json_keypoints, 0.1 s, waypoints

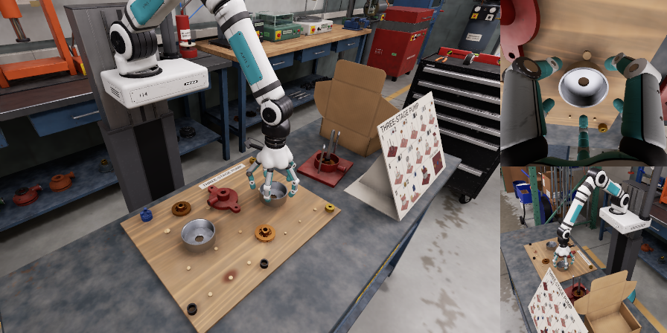R 606 127 65, 4 1 -100, 69 72 3, 111, tips 0 -63 147, 60 -20 147, 38 52 147, -37 51 147, -60 -20 147. Base. Camera 1030 -377 609, -59 56 -59, 68 73 1
{"arm": {"points": [601.6, 125.6, 185.1, 560.6, 79.3, 63.2, 651.0, 173.9, 67.2], "thumb": [0.0, -63.2, 146.6], "index": [59.7, -19.5, 146.7], "middle": [37.7, 52.1, 147.0], "ring": [-37.2, 50.7, 146.8], "little": [-60.3, -19.5, 146.7]}, "base": [0.0, 0.0, 0.000]}

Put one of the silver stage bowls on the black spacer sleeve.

{"arm": {"points": [605.5, 126.6, 173.7, 562.8, 80.7, 53.2, 650.7, 172.7, 54.2], "thumb": [0.0, -61.8, 147.0], "index": [56.7, -18.4, 146.7], "middle": [36.3, 50.0, 147.0], "ring": [-35.8, 49.5, 146.8], "little": [-57.5, -18.2, 146.7]}, "base": [0.1, 0.0, 0.000]}
